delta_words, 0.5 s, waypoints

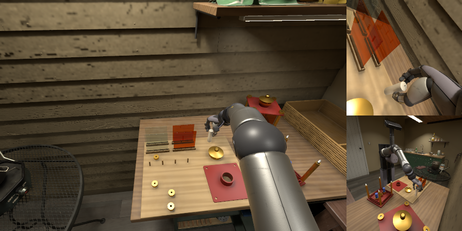R 181 521 545, 0 100 -1, -43 1 90, 27, tips 13 19 104, 20 59 105, 5 59 105, -8 34 55. Base. Camera 594, 0 61 79, 100 0 0

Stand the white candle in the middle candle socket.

R down 3 close 15t500507500i500491500m500491500r500500499 B500500500
